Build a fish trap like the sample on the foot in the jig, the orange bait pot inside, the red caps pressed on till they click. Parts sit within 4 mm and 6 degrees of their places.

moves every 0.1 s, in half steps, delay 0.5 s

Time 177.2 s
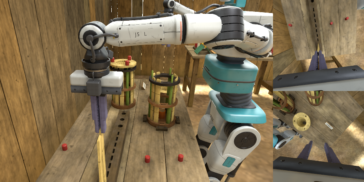C523 R551564597500600500456500590054e617523622 L474577372500600500600500492005e549508373

L548446579502462499500e531462488
L552454584502460499500
L554458587502462499500
L554458590502462499500
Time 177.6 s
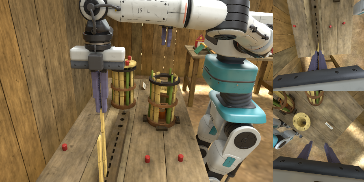C523 R551564597500600500456500590054e617523622 L478560379500600499600500507005e552500373

L553458591502462499500
L551460589502462499500e510466513
L553460588502462499500e509462518
L554460590502460499500e507462522
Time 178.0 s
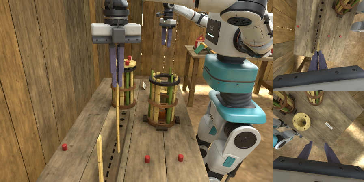C523 R551564597500600500456500590054e617523622 L489550397499600499594501535005e559493370

L554458590502460499500e505462529
L551458589502462499500e504460532
L551458589502462499500e504458538
L553458588502462499500e506454541
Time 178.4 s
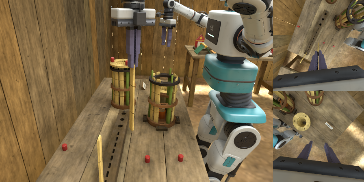C523 R551564597500600500456500590054e617523622 L501541416499600499580501560005e561486372

L553460588502462499500e508454547
L553460588502462499500e512454551
L553458588502460499500e513456556
L552458586501460502500e507464555
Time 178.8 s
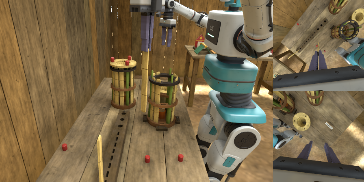C523 R551564597500600500456500590054e617523622 L511533433499600499562501579005e562477380

L552460586501462502500e502472554
L549466583502464499500e503474556
L545474574502468499500e496482551
L531492550502480499500e490494530
